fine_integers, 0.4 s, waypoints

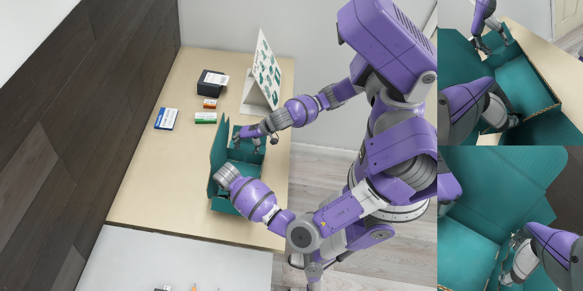R 408 -147 86, 4 0 -100, 99 -16 3, 57, tips 15 11 124, 21 83 125, 4 83 125, -12 84 122. L 443 65 50, -2 22 -98, -10 97 22, 5, tips 16 -31 124, 16 -58 125, 6 -45 64, -10 -42 58. Base. Camera 389 756 1147, 9 -65 -76, -99 -16 1
40816,-14717,8607,23726,20238,414,5681,1513,1131,12429,2085,8309,12518,404,8314,12517,-1230,8377,12157,44309,6487,4962,1573,-31103,-3419,543,1641,-3083,12442,1602,-5757,12497,643,-4494,6408,-982,-4242,5767,0,0,0

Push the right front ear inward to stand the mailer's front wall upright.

40625,-14769,7854,23700,20216,361,5728,1714,1041,12530,2088,8273,12529,407,8327,12518,-1232,8360,12156,44334,6484,7178,1570,-31101,-3415,1756,1481,-2141,12443,1469,-6969,12517,648,-4328,7382,-978,-4048,6610,0,-20,-5
